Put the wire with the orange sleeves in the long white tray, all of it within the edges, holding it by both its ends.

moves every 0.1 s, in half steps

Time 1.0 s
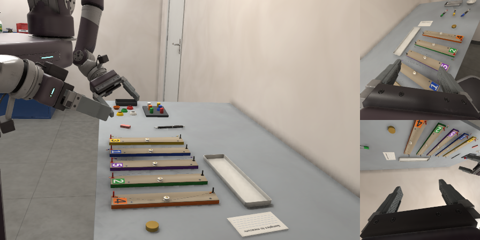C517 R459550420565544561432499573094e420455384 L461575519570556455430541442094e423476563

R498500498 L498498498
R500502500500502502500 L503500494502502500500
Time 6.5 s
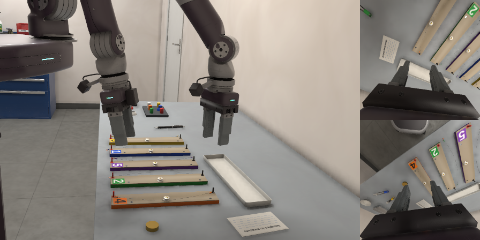C517 R471578448521598497515500599053e434458439 L527579459500600500446500584053e480473475

R498550498e504550500 L498548500e502550500
R498550498e504552500 L498550498e504552500
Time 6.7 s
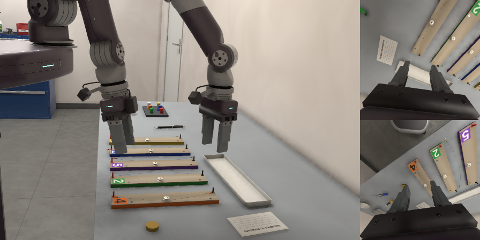C517 R471584448521598497515500599053e434463439 L527584459500600500446500584053e480478475

R496546498e502548498 L498544498e502548500
R496542498e500546498 L498542498e500546500
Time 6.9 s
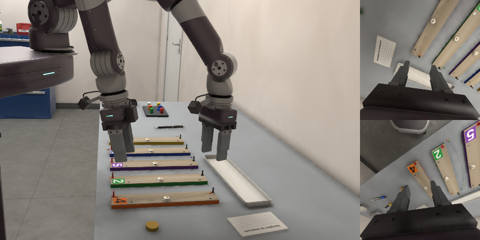C517 R471589447521598497515500599053e434468439 L527589459500600500446500584053e480483475

R496542500e500546498 L496540500e500548500
R496544498e502548500 L496544500e500550500
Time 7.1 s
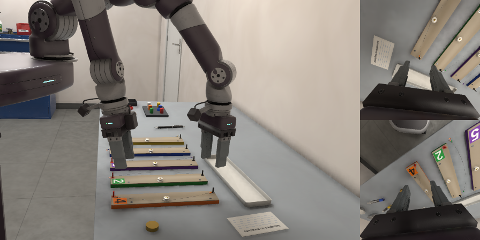C517 R471593448521598497515500599053e434473439 L527594459500600500446500584053e480488475

R496544498e502546500 L498542498e502548500
R498540498e502544500 L498540498e502544500
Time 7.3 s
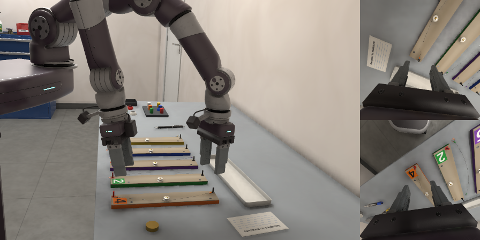C517 R471598447521598497515500599053e434478439 L527599459500600500446500584053e480493475

R498534498e500536498 L498532498e500538500
R496520498e498524498 L498518500e498526500
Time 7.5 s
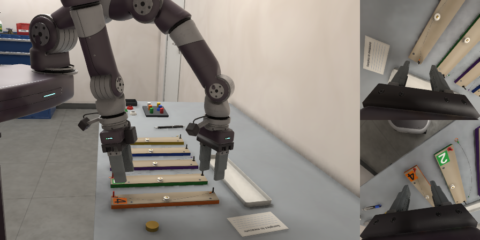C517 R471602447521598497515500599053e434482439 L527603459500600500446500584053e480497475

Re498510496
R498498500
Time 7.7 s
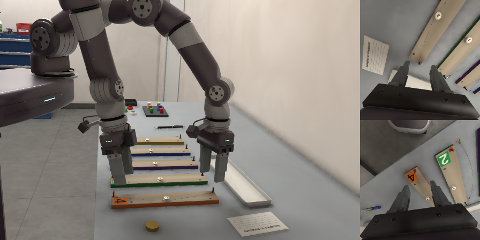C517 R471603447521598497515500599053e433483439 L528603459500600500446500584053e480498476

L496498498
hold
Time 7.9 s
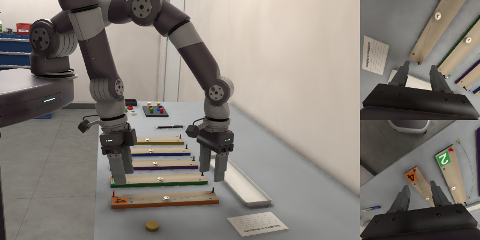C517 R471603447521598497515500599053e433483439 L527603459500600500446500584053e480498476

hold
R496506496500500500491 L496506498500500500491
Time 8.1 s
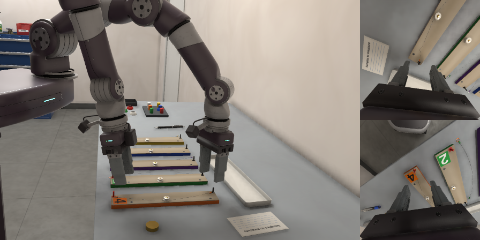C517 R471603447521598497515500599053e433483439 L527603459500600500446500584053e480498475

R493512495500500500473 L493514495500500500473
R489522491500498500500 L489526493
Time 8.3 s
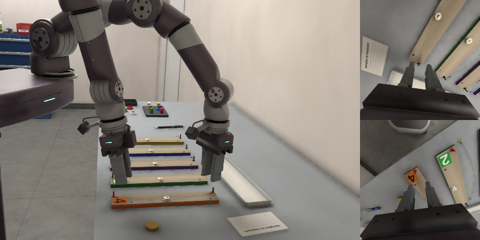C517 R471604447520598497515500599026e434484439 L527605458500600500446500584026e480499475

R489530489500498500490 L489532491500500500490
R491536491 L489538491
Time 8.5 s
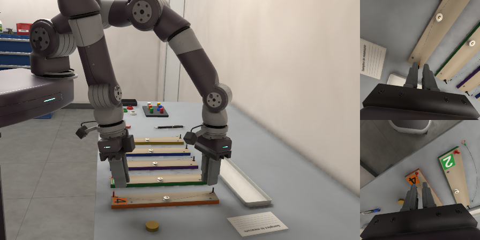C517 R470607446520598497514500599016e434486438 L526608457500600500446500584016e480501474

R493536495 L491538493
R496530498502498500500 L496530496
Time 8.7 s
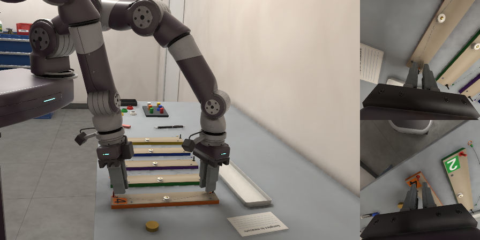C517 R470611445520598497514500599016e434490438 L525613457499600500446500584016e481504474

R496522498 L498522498
R496512498 L498514500
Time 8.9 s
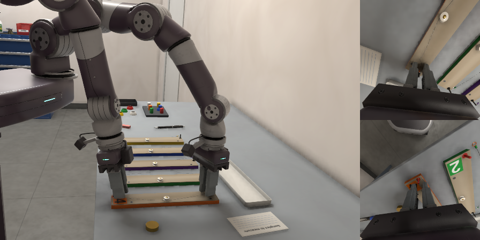C517 R470614445520598498513500599016e435493438 L525615457500600500446500584016e481506473

R496506498 L496508500
R498502500
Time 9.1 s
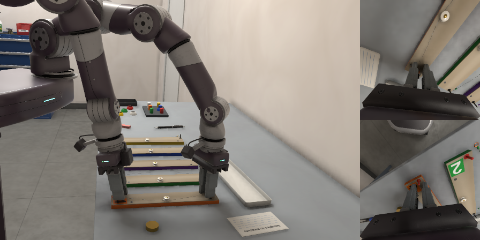C517 R469615445520598498513500599016e435493438 L525616457500600500446500584016e481507473

hold
R498502500500500500484 L498502500500500500484
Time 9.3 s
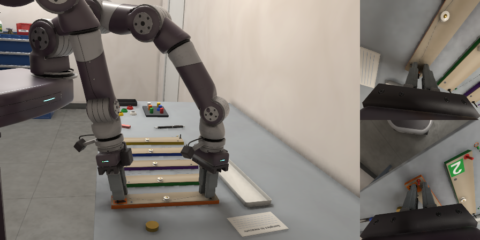C517 R469615445520598498513500599016e435493438 L525616457500600500446500584016e481507473

hold
hold
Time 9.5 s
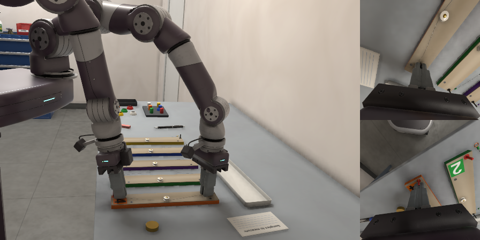C517 R469615445520598497513500599001e435493438 L525616457500600500447500584002e481507473

hold
hold
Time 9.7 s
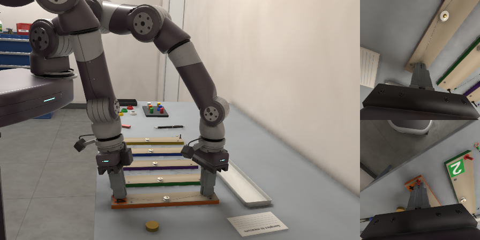C517 R469615446520598498513500599001e435493438 L525616457500600500447500584001e481507473

hold
R498498498 L498498498
R498492498 L498494498
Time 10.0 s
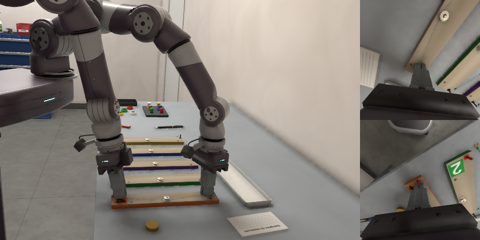C517 R469615445520598498513500599001e435493438 L525616457500600500447500584001e481507473

R500484498 L498484498
R500478498 L498476498
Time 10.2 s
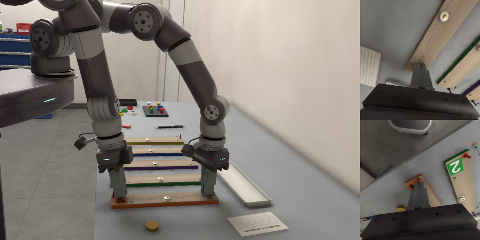C517 R470613445520598498513500599001e434492438 L525614457500600500447500584001e481506473

R498476498 L498474498
R500476496 L499476494
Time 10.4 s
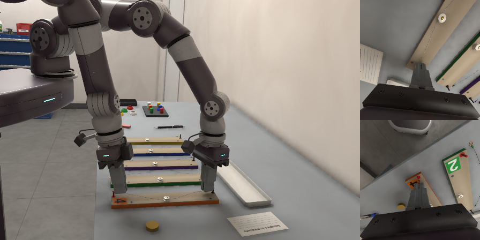C517 R470610445521598498513500599001e434490438 L525612457500600500446500584001e481504474

R501482490 L499480488
R502486484 L498484484
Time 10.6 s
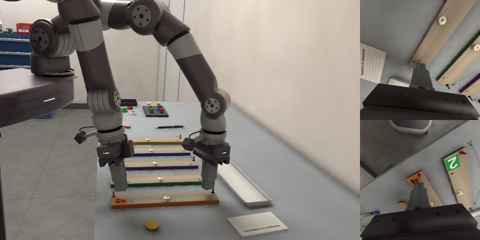C517 R470609445520598498513500599001e434488437 L525611456500600500446500584001e480503473

R502482482 L498482482
R502478486 L498478484
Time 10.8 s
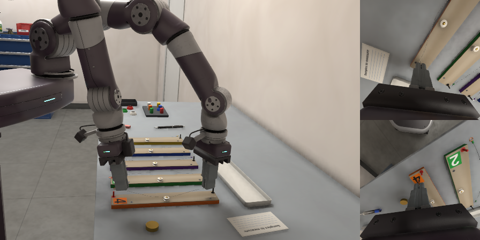C517 R471607442520598498513499599001e435486436 L525609453500600500446500584001e480502472

R499480490 L499476490
R497484494 L497480494
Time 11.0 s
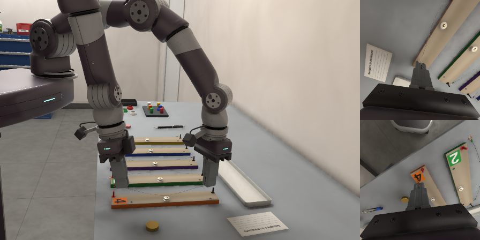C517 R471605442520598498513499599001e435484435 L526606453500600500446500584001e479501472

R498490498 L498488498500498500500
hold
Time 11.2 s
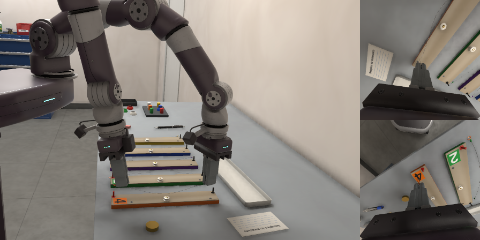C517 R471604442520598498513500599001e435483435 L526605452500600500446500584001e479500472

L498498500
hold
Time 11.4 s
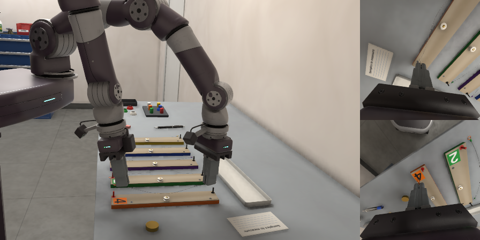C517 R471604442520598498513500599001e435483435 L526606452500600500446500584001e479500472

R498498498498500498500
R502498498498498498500 L499498506498496500500
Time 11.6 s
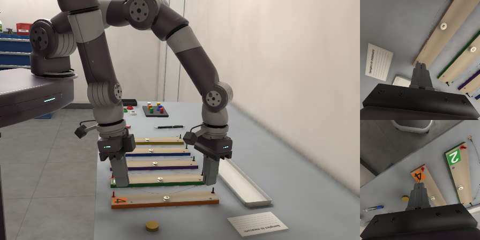C517 R471604442521598497513500599001e435483435 L526606452500600500446500584001e479500472

R510498499496492498500 L504496516496492498500
R520498500492484497500 L511496531494484499500
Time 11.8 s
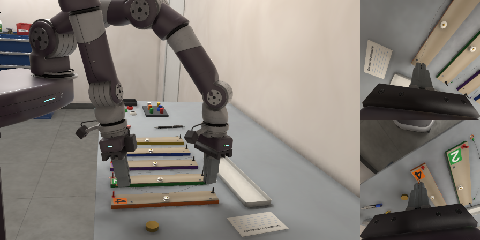C517 R473604441521598496509502600001e435483435 L526605455500600498442502582001e479499473

R530494501487478495500 L517494542492476497500
R538494500483474494500 L518494552490470497500
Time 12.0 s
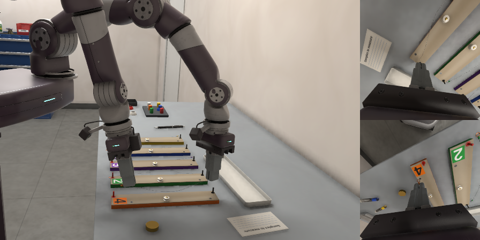C517 R477604441523597493501507600001e436484436 L529605460502600495435505576001e480499477

R544492501481468492500 L519492560488466497500
R548494501481466492500 L521492562487464495500
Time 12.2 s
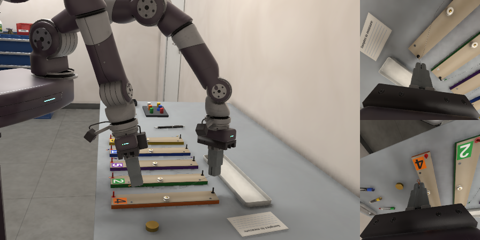C517 R482603442527596489489514598001e437485437 L531604466503599490426509566001e481498482

R553494502483466490500 L521492562487464493500
R557494502483468488500 L517494561487464493500
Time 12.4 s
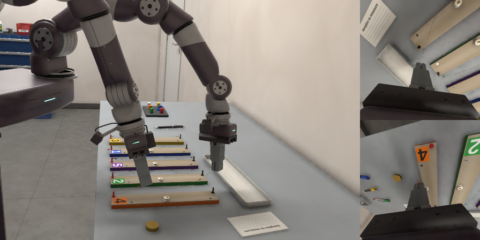C517 R487603442531594487478520595001e438487438 L533604472507599486418514556001e482496487

R557494504483468488500 L514494559487464493500
R559494506484466486500 L512494557489462491500
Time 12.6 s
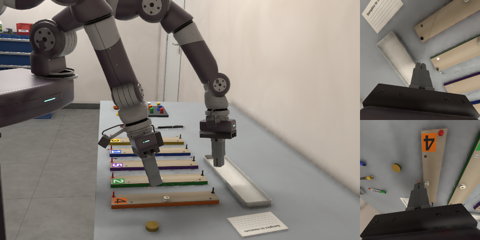C517 R493603442537592485468527591001e439489438 L535604479512598483412518543001e482495492

R559494508486466485500 L512496555489464491500
R561496508486466483500 L512496555491464491500
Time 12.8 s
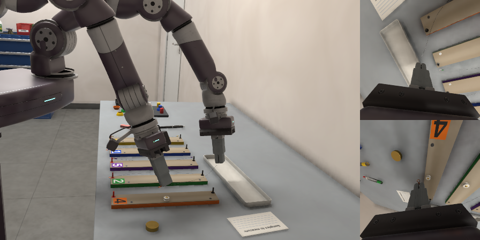C517 R500602443543589486458534584001e440491439 L537604484517597481407522530001e481495496

R563498509486466483500 L508498553491464491500
R564500513488466483500 L506498552491464489500
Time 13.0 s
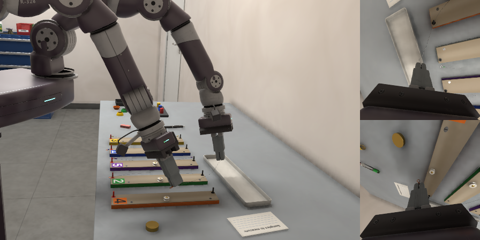C517 R507603444549586487450540577001e441495439 L538604490523595480405526517001e481494500

R566500515490466481500 L507500550491464489500
R564500515490466481500 L505500548493464489500
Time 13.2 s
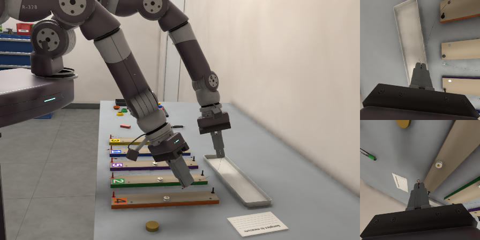C517 R514603446556582490444546569001e442498438 L539604495529594480405530503001e480494504

R566500517492466481500 L505500546495464487500
R567502521494466479500 L502502542495464487500
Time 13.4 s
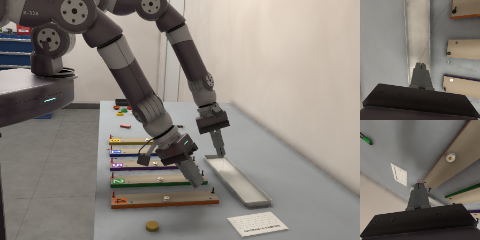C517 R521603448562578495439552560001e443503437 L539604500536592482407535490001e478495506

R569502523496466478500 L502504542495462487500
R569504525496466478500 L502504538495462487500
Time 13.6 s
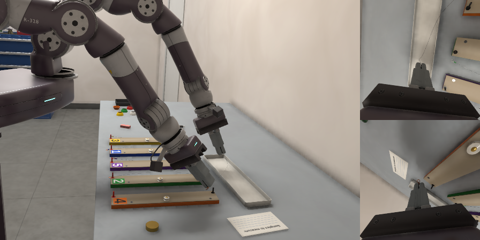C517 R528604450568574501437558551001e444508436 L540605504542589486411539477001e475496507

R571504527498466478500 L500504536497464486500
R569504529500464478500 L500504534497464486500
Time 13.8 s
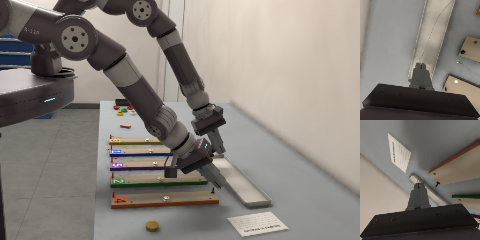C517 R536605453572568509435563543001e444516435 L540606508548587490416542465001e471499508

R567504529500466480500 L501504532499464486500
R559504528500470482500 L503504528499468486500
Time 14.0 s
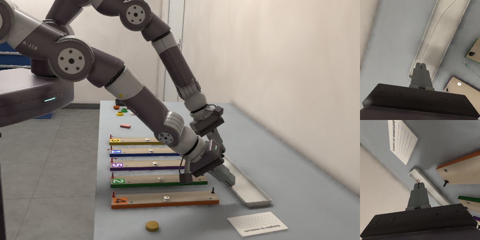C517 R543605457575564517435568535001e444527432 L541606511553585496424546454001e467502508

R551508523500474484500 L500506522499472488500
R536502518501480488500 L500502516501480492500
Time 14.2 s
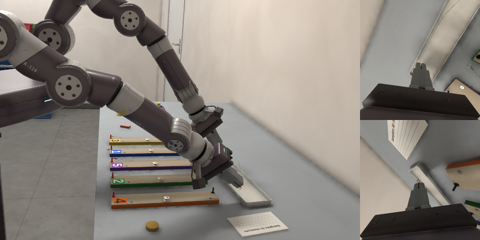C517 R549606459576560523436571529001e443540431 L541607514556583501430548447001e463506507

R521500512501486492500e505552493 L497500510501486494500e492510497
hold
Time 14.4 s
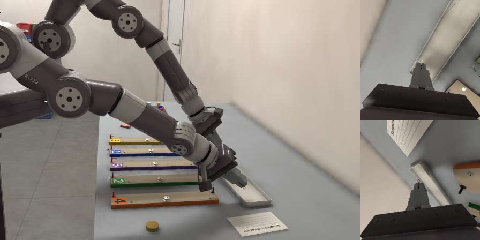C517 R551606460577558527436572526001e443546430 L541608514557582503433549445001e462508507

R500498500502498496500
hold
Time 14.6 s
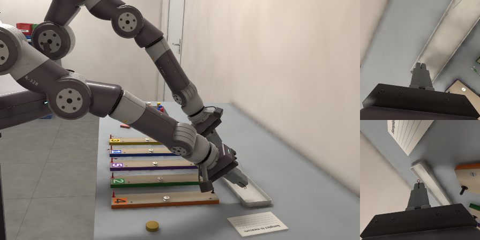C517 R551606460577558527437573526001e443546430 L541607515558581504433550445001e462508507

hold
hold
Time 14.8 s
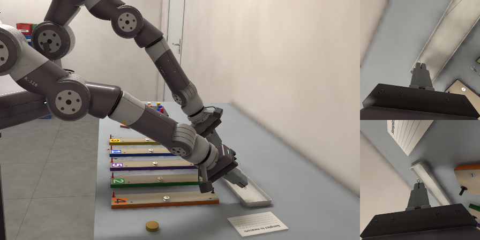C517 R551606460577557527437573526001e443547430 L541607515558581504433550445001e462508507

hold
hold
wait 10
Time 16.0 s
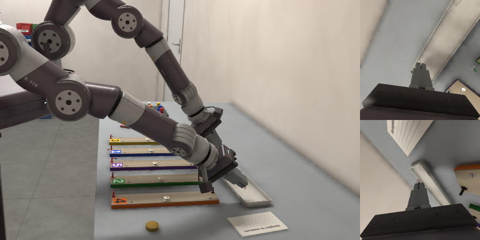C517 R551606460577557527437573526001e443547430 L541607515558581504433550445001e462508507

hold
hold
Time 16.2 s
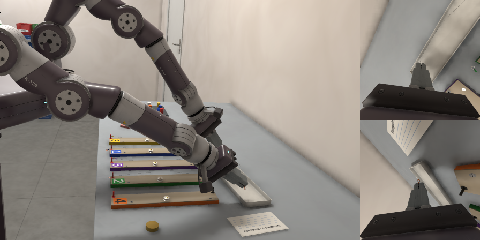C517 R551606460577557527437573526001e443547430 L541607515558581504433550445001e462508507

hold
hold
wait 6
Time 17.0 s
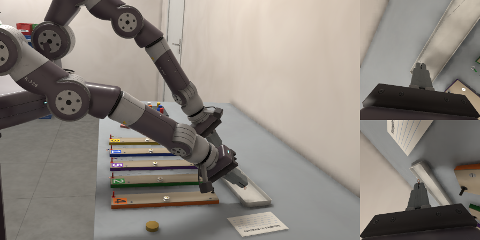C517 R551606460577557527437573526001e443547430 L541607515558581504433550445001e462508507

hold
hold
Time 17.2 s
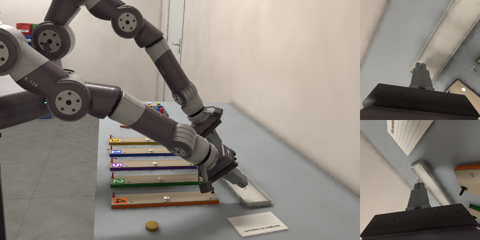C517 R551606460577557527437573526001e443547430 L541607515558581504433550445001e462508507

hold
hold
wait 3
